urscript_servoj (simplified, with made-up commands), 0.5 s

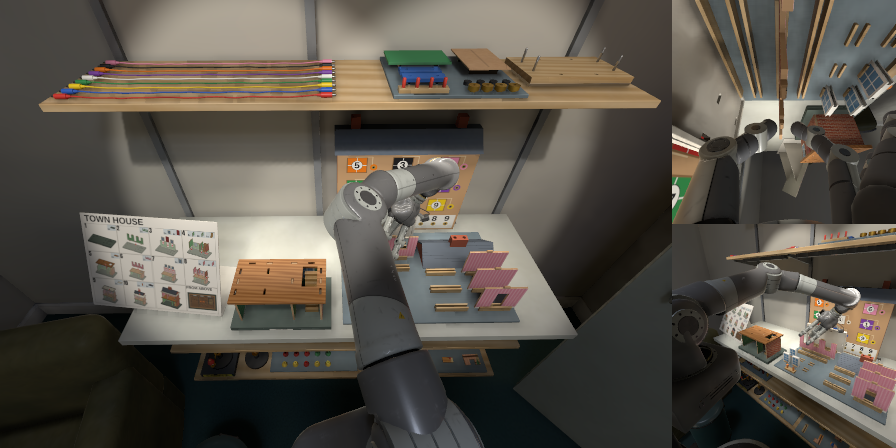R joints 0 77 -66 70 44 129 86, 667 -206 146, 12 58 -81, -96 28 7, 18, tips 0 -22 176, 30 124 157, 0 19 178, -30 125 157. Torso joints 776. Base. Camera 17 132 889, 68 -21 -70, -30 -96 0
servoj([0.0044, 1.3508, -1.1595, 1.2297, 0.7742, 2.2432, 1.4972])
rq_move(225)
set_thumb([0.000, -0.022, 0.176])
set_index([0.030, 0.124, 0.157])
set_middle([0.000, 0.019, 0.178])
set_ring([-0.030, 0.125, 0.157])
set_torso([0.776])
set_base([0.000, 0.000, 0.0000])

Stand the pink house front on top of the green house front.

servoj([0.0087, 1.3994, -1.1570, 1.2139, 0.8269, 2.2193, 1.5159])
set_index([0.030, 0.125, 0.156])
set_middle([0.000, 0.019, 0.179])
set_ring([-0.030, 0.124, 0.158])
set_base([0.000, 0.000, -0.0003])
